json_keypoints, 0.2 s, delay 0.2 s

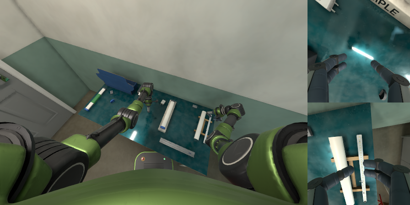R 461 -533 75, 0 0 -100, -46 -89 0, 19, tips 0 -18 129, 12 17 131, -12 17 131. L 558 45 85, 0 0 -100, -100 0 0, 56, tips 0 37 146, 12 -36 147, -12 -36 147. Base. Camera 102 -2 952, 51 0 -86, 0 -100 0
{"right": {"points": [461.9, -533.1, 195.3, 470.4, -515.9, 75.2, 452.4, -550.2, 75.3], "thumb": [0.0, -18.5, 129.4], "index": [11.5, 17.4, 130.7], "middle": [-11.5, 17.4, 130.7]}, "left": {"points": [558.7, 44.7, 205.4, 520.3, 44.7, 85.5, 596.7, 44.8, 85.3], "thumb": [0.0, 37.3, 145.7], "index": [11.5, -36.2, 146.7], "middle": [-11.5, -36.2, 146.7]}, "base": [0.0, 0.0, 0.000]}

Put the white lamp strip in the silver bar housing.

{"right": {"points": [439.0, -527.0, 170.7, 447.5, -509.5, 50.7, 429.4, -544.1, 50.7], "thumb": [0.0, -18.1, 129.6], "index": [11.5, 17.3, 130.2], "middle": [-11.5, 17.3, 130.2]}, "left": {"points": [558.9, 44.7, 205.1, 520.4, 44.6, 85.2, 597.1, 44.8, 85.1], "thumb": [0.0, 37.5, 145.9], "index": [11.5, -36.3, 146.6], "middle": [-11.5, -36.3, 146.6]}, "base": [0.1, -0.1, 0.000]}
